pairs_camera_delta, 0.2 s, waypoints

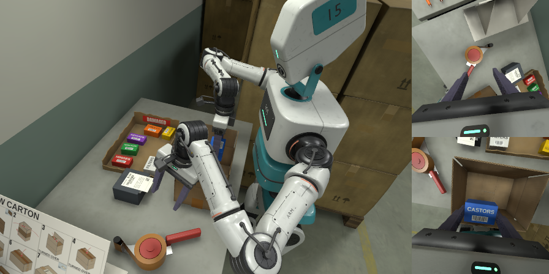R 44 41 990, -10 78 62, 22 -59 78, 84. L -119 180 772, -34 73 60, -80 -56 23, 75. Base. Camera 911, 10 -78 -62

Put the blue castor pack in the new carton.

R: position x=-3 y=+24 z=+20 grip=-2 | L: position x=+0 y=+0 z=+0 | base forward=+0 left=+0 turn_left=+0.0
